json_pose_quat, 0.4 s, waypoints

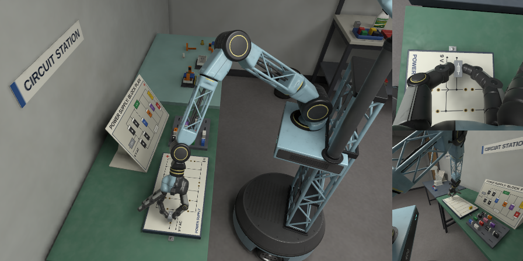R 524 620 62, -7 57 -82, 98 20 5, 11, tips 0 -17 175, 30 126 155, 0 17 177, -30 125 157. Camera 243 1141 1127, 23 -68 -70, -94 -35 2
{"arm": {"position": [0.524, 0.620, 0.062], "rotation": [0.215, -0.596, -0.745, -0.208], "gripper": 0.011, "thumb": [0.000, -0.017, 0.175], "index": [0.030, 0.126, 0.155], "middle": [0.000, 0.017, 0.177], "ring": [-0.030, 0.125, 0.157]}}

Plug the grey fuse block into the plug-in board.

{"arm": {"position": [0.524, 0.620, 0.041], "rotation": [0.214, -0.596, -0.745, -0.210], "gripper": 0.000, "thumb": [0.000, 0.011, 0.161], "index": [0.030, 0.126, 0.156], "middle": [0.000, -0.026, 0.151], "ring": [-0.030, 0.126, 0.155]}}
